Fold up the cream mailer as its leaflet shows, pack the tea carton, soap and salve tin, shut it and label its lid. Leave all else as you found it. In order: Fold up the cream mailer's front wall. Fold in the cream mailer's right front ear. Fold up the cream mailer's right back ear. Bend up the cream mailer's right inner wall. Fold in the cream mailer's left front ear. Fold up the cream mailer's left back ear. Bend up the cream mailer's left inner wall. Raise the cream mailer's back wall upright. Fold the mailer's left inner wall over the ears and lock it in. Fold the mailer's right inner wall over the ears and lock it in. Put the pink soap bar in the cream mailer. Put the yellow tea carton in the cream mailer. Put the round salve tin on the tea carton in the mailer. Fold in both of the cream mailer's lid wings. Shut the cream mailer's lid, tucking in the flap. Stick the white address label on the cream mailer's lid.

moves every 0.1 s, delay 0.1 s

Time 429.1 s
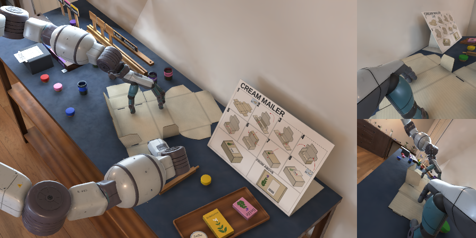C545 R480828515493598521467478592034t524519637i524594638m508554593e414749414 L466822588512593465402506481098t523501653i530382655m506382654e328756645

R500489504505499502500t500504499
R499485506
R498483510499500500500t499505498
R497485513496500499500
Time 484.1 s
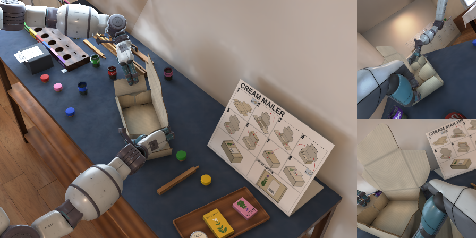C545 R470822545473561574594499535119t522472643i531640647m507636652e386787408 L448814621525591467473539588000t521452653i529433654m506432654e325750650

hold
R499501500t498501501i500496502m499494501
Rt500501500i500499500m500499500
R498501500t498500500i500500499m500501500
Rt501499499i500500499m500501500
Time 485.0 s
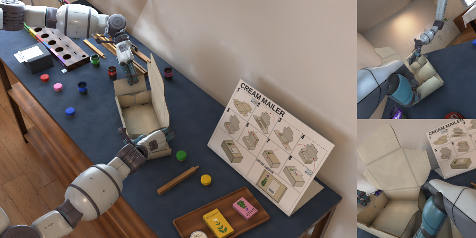C545 R470822545473562574594500535119t522469642i531644645m507638651e385787408 L448814622525591467473540588000t521452653i529434654m506432654e325750650

Ri500497501 L500499500501500500500t501486495i500509496m500504498
L501494496506500502500t502478491i500515494m501507497
Ri499497501 L501487491512500503500t503475490i500516493m501508496
Ri499497501 L503480485517500505500t503475490i499517493
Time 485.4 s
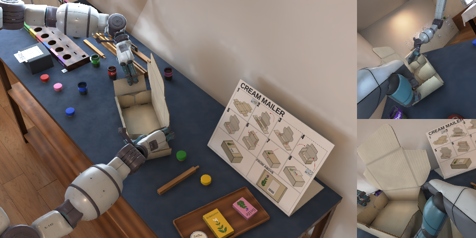C545 R470822545473562574594500535119t522470642i531643645m507638651e385787408 L448813621523593471472534590000t522451652i530434654m506433654e324748651

L504480482520500506500e509465508
Ri500497501 L506478478522501507500e517459504
L507478475524501508500
Rt500499500 L509480471524501508500
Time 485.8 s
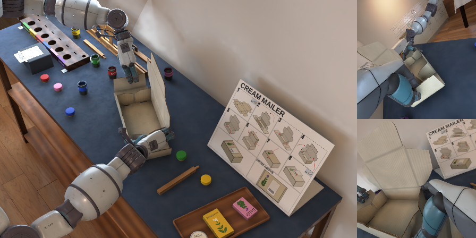C545 R470821545473561574594500535119t521470642i530642645m507638651e386787408 L450805615515599499471505596000t522451652i530434654m506433654e328735654

L510482468524500507500
L510485465524500507500
Ri501497502 L511488463524500507500
Rt500503501i500501499m499497500 L511493461523500507500e548473465
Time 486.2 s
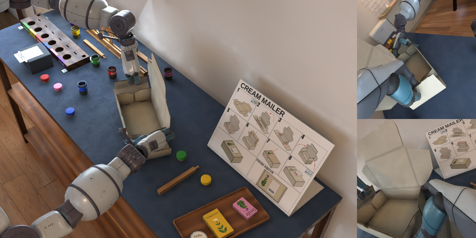C545 R470822545473561574594500534119t521468641i530642645m507638651e385787408 L453798604505594533472469591000t521451652i530434654m506432654e341721649

Rt500506503i500499500m499496501 L512497460520500507500e546478461
Rt500506503 L512501458514500505500e540487462
Rt500503501 L511505460508500503500
Rt500500499i500499501 L507505473
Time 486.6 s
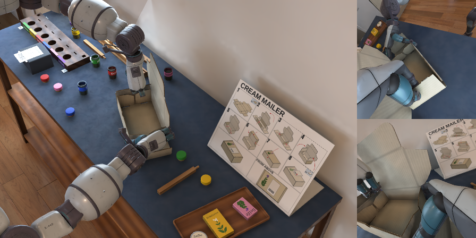C545 R469822545472561574594500535119t521473644i530643644m507639651e385787408 L457797590498583556475446580000t521451652i530434654m506432654e358712635

Rt500498499i500500501m499496501 L502502491
Rt500498499 L495498512498501500500
Ri501500500m500497500 L490497528495501499500
Rt500499499m500498500 L488497539489500497500e467506534
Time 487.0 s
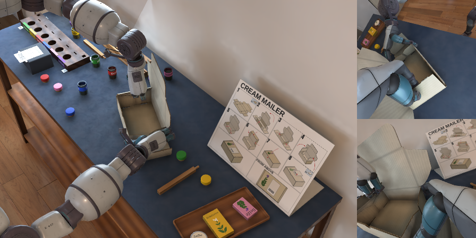C545 R470822545473561574594500535119t521470642i530644645m506638651e386787408 L458797589498582557476444579000t521451652i530434654m506432654e362712631

L488500541482500495500e459512538
Ri500499501 L489502538478500494500
R500500500t499503502i500496502m500497501 L490504533479500494500t502482493i499513494m500507497
Rt499504502i499495502 L494505520486500496500t501494498i500505498m500502499
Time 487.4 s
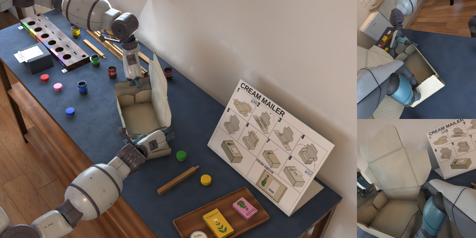C545 R469821545473562574594500535119t522469642i530645644m506638651e385787408 L453797603504594535473467590000t521451652i530434654m506432654e347717645

Lt500501500i501500500m500499500
Rt499500499i500499500 L501500499i500499500
Li500499500m500499500
Rt499499499i500501499m500497500 Lt500500499i500499500m500499500
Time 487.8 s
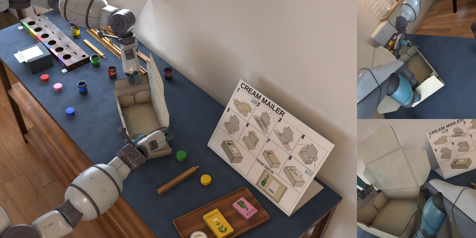C545 R470822545473561574594500535119t521471642i529642645m506638651e385787408 L452798606506596527472476593001t521453653i530432655m506431654e340721649

Ri500501500m500498500 Lt500502500i500497500m500497500
Ri500499501 Lt500507500i500492500m500493500
Rt500502501i500496502m501497501 Lt500507501m500494500
Ri500495502 Li500496500
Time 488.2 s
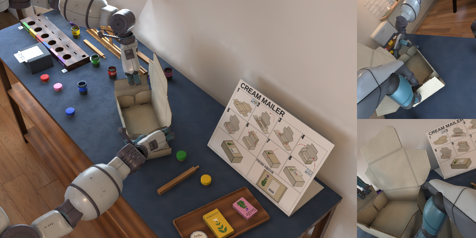C545 R469822545473562574594500535119t521470642i529644644m506638651e385787408 L452798606506596527472476593011t521457653i530426655m506426654e340721649

L500497499
Ri500499501 L501481497499500500500t500503500i500498500m500498500
Rt499499500 L502466495498500499500e499484503
Ri500501500 L502471496
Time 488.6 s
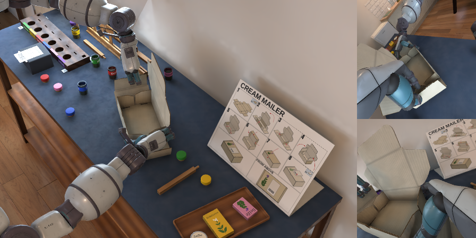C545 R470822545473562574594500535119t522471642i530643645m507638651e385787408 L453794605507596526472477593018t521461653i530423655m506423654e340720649

Rm500498501 L500489498
Rm499499500
hold
L500500500
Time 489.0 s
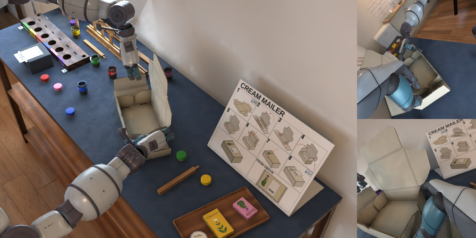C545 R469822545473561574594500535119t522469642i529645644m506638651e385787408 L453789605507596525472478593020t521463653i530422655m506422654e340717650

L500501504497500497500t500502500i500498500m500497500
L502503515489500487500t500506500i500494500m500494500
L503506529480499478500t500509500i500491500m500491500
L500508542475499474500t501510500i500490500m500490500
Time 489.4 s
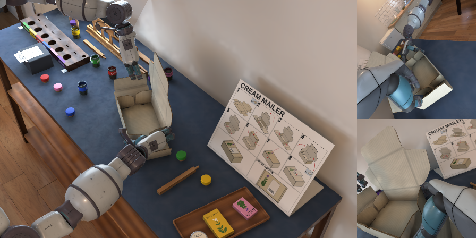C545 R470822545473561574594500535119t522469642i529645644m506638651e385787408 L454789607518597516470489595028t521466653i530418655m506418654e336720652

Rt499500500 L497511545473498476500t501509500i500491500m500491500e449549515
L495517539471498481500e461553503
L496525530469499485500t500503500e476558491
Rt499501500i501498501m501498500 L497538520467499487500e491564478
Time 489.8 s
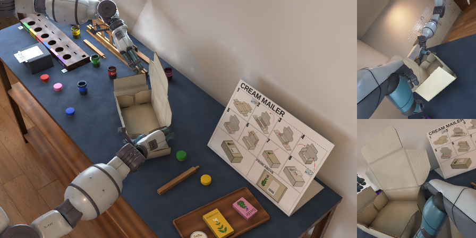C545 R469821545473562574594500535119t521469642i529645644m506638651e385787408 L454793621545587480472535589048t522476653i530407655m506407654e316738658

Ri501497501 L498545508468499489500
Rt499502500 L504533487479499493500e505551471
L510515468e505537477
Rt499503502i500496502m500497501 L513501457e504528480
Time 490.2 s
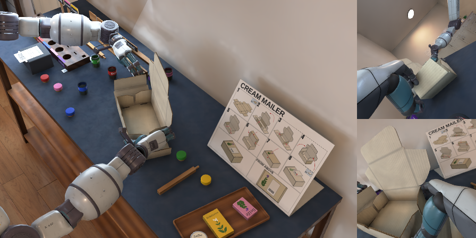C545 R470822546473562574594500535119t522470642i530644644m507638651e385787408 L455806620555568452478567571049t521477653i530407655m506407654e315762648

L512499456e503524481
Rt500502501 L513499458e505516485
Rt500500499i500499500 L512500462502500500500t500499500m500501500e506507492
Rt499499499i500501500m500497501 L509501475507500502500i500501500e505494502
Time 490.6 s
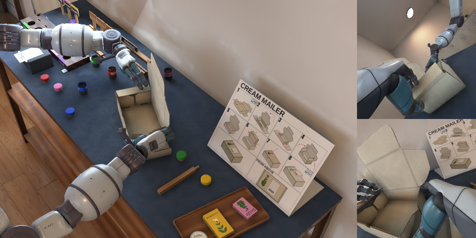C545 R469822545473561574594500535119t522471643i530642645m507638651e385787408 L460806602555569453478567571049t521477653i530407655m506407654e317771641

L504504486513500504500e504484509
Rt499499500i500501500m500498501 L501507493517499504500i500501500e503479513
Rm500499500 L501508494520499503500m500502500
L500509495522498503500t500495500i500503500m500501500
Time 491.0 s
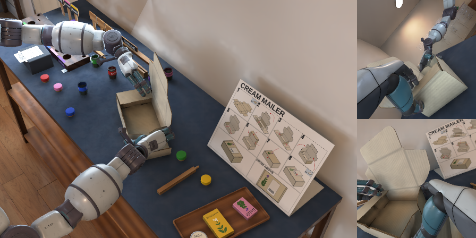C545 R470821545473561574594500534119t521469642i529645644m506638651e385787408 L462808597552579467474551582048t521476653i530408655m506408654e319766643

L500507495524498501500t500494499i500504499m500501499
L499508496524497497500t500494499i500505499m500501499
Rt500501500 L498510496523497494500m500502500
Ri500498501 L497512498521497491500e496481511
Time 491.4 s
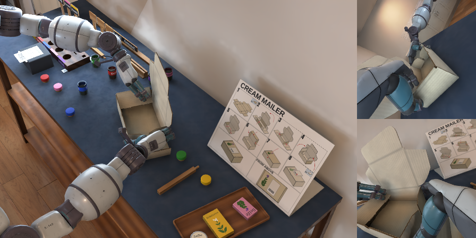C545 R470822545473561574594500535119t521469642i529645644m506638651e385787408 L462812597554584497471522593040t521471652i530411654m506410653e320756649

R500500500i500497501 L498513500519498488500t500498500
L498513501514499486500i500502500m500501500
Rm500498501 L497512501511499486500t500498500i500503500m500501500
Rt500502501m499497501 L497509501513500486500m500502500
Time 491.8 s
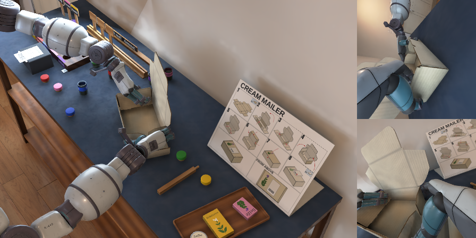C545 R469822545473561574594500535119t521470642i529643645m506637651e385787408 L462816597567572517470505595036t521469652i530413654m506412654e317752652

Rm499505496 L498506502517501487500t500498500e484524495
Rt502503502i501500501m500507495 L498506503515501487500t500498500i500503500m500502500e481532492
L499506503510500486500t500496500i500504500m500502500
Rt500501501 L500506503505500489500t501495500i500505500m500502500
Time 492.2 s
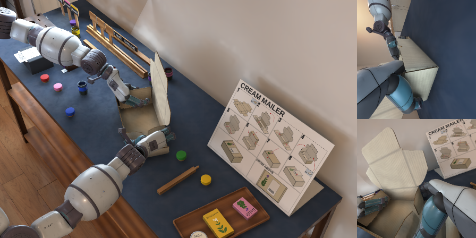C545 R469822545473562574594500535119t522473644i530643645m506642647e385787408 L461818598579554529471492595033t521467652i530414654m506414654e311760651

L502510501503500494500t501494499i500506499m500503500
L503514501t501493499i500507499m500503500
L503518500t501492498i500508498m500503499
Ri500499500 L503518500502499498500t501491498
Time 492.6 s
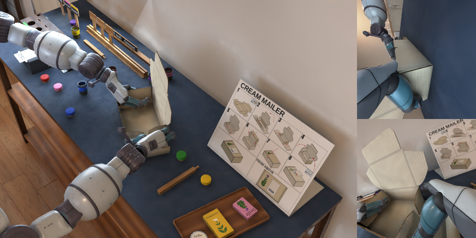C545 R469821545473562574594500535119t522473644i530643645m506643647e386787408 L462819598583548529471492595028t521465652i529417654m506417654e309764650

L503517501t501493499i500505499m500501500
Lt502496500i501502500m500499501
Lt502498500i501501500
Ri500498501 Lt502500500i501500500m500498500
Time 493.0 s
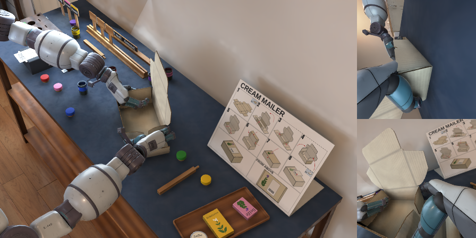C545 R469822545473561574594500535119t522473644i530644645m506643647e385787408 L461820598581551529471492595027t520466653i529418654m506418654e310762650

Lt502500500
Rt500499499i500499500m500501499 L504513501
Rt496496497i500503497m500505496 L505506504502500495500t501495499i500504499m500501500
Rt496494497i500506495m500507495 L505498509501501498500t501489497i500508498m500503499
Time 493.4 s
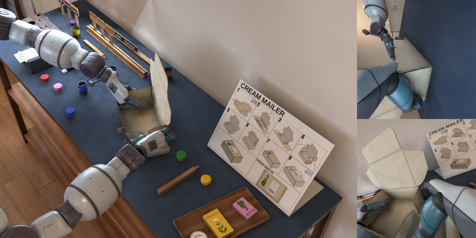C545 R469822545473562574594500535119t522472644i530644645m506644646e385787408 L461820598580552528472492596030t521467653i530416654m506416654e311761651

Rt501495497i500506495 L506495510501501498500t502486497i500510498m500504499
R501498500i500503498 Lt501488497
R501493493 L500499501t501490498i500510498m500502500
R503486484 Lt501492498i500509498
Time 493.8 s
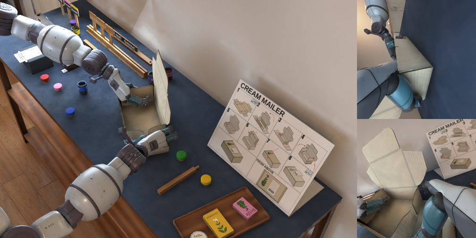C545 R470821545473562574594500535119t522467641i530650640m506650641e386787408 L463819601581553527473492596024t521463652i530417654m506420653e312756653

R506480478
R506480477t500501501i500499501m500498501 Lt501490498i499510498
R499483482494500499500t500505503i500496504m500495504 Lt501489497
R490488488487500497500t500509505i500493506m500492506 Lt501490498i500509498
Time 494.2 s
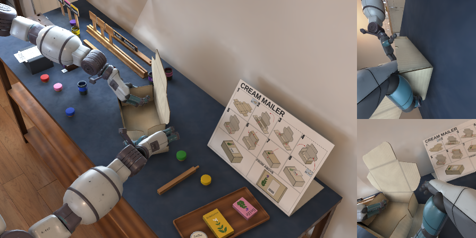C545 R472814537473562574594500534119t522467641i530649641m506649642e386783402 L462818600581552527473492596023t521463652i530418654m506421653e312757653

R485489493484501495500t500510506i500490507m500490507 Lt501495499i500505499m500498501
R485490493483502494500i500489507m500489507
R486491494482502494500i500489507m500489507 Lt501493498i500507498m500499500
R487493495482501494500t500503502i500489506m500489505 Lt500497499i500505499m500499500
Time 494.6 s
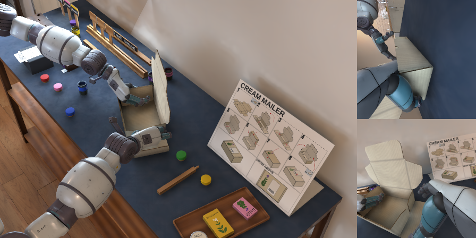C545 R466810533480578559595500532119t522478647i530637650m506637651e387778397 L462819601581552528473492596024t522463652i530418655m506419654e312757653

R490496498482501494500t500505503i500489504m500489502 Lt500498499i500504499
R494499501482501494500t500507504i500489502m500489500
R497502504482501495500t500509504i500491500m500489500
R500503506482501495500t500510503i500495498m500490500
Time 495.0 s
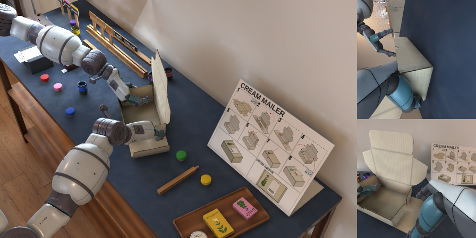C545 R463809531488592538595499531116t521484651i530619657m506622654e391775399 L462819600581552527473492596026t522465652i530418655m506419654e312757653

R501505507482502495500t500511502i500497498m500495500e518495525
R502506507482502494500t500509500i500496499m500495500
R502506507482501494500t500509500i500496500m500495500
R501508507483501495500t500509500i500496500 Lt500495500
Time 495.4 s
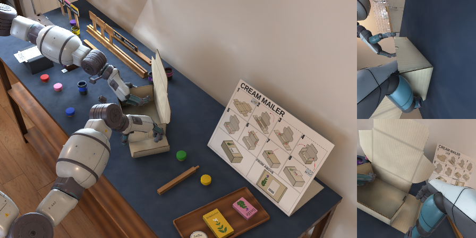C545 R464811532497599514596499528095t522498653i530614655m506613654e397774408 L463818601581552527473492596026t522465652i530418655m506419654e312757653

R501519506488501496500t500503500i500497500 Lt500495499
R501533503t500499500i500499500
R500538500t500501500e493510503 Lt500494499i500506499m500501500
R500529499500500500500t500503500i500498500m500499500 Lt500496499i500505499m499500500
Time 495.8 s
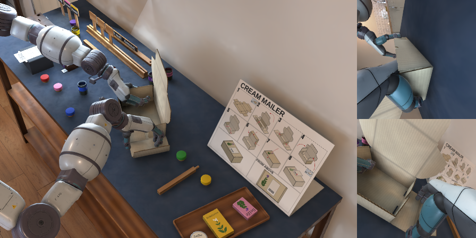C545 R465821534501600501596499527088t522502653i530610655m506610654e400776417 L462819601581552528473492596026t522464652i530418655m506419654e312757653

R500515500t500510500i500493500m500497500 Lt500494499i500506498
R499508500t500501500i501500500m499500500 Lt500493498i500506498m500501500
Rt500499500i500502500 Lt499494499i500505499m501500500
Ri500503500m500501501 Lt499493498i500506498m501501499
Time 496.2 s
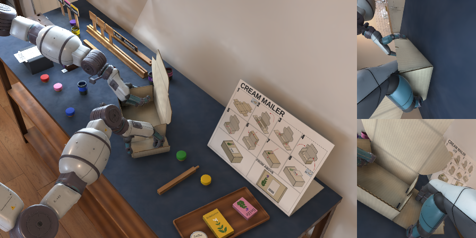C545 R465825533503600501596497527082t521507653i530608655m506610654e398777417 L462818601581552528473491596024t522464652i530419654m506419654e312757652

Rm500501501 Lt499491498i499507498
Ri500502500 L501500500500500501500t500489497i499508497m500502499
L501499500499500503500t500488497i500508498
Ri500499500 L501499500t500487497i500509498m500502500
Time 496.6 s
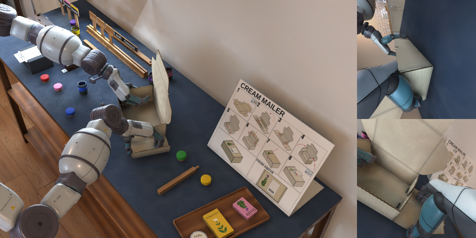C545 R465825533503600501596497527083t521506653i530611655m506610654e398777417 L462819601580553528472491596022t522463652i529420654m506421653e312757652

Ri500499500 Li500509498m500502500
Li500510498m500502500
Rt500498499 Lt501487497m500502500
Li500510497
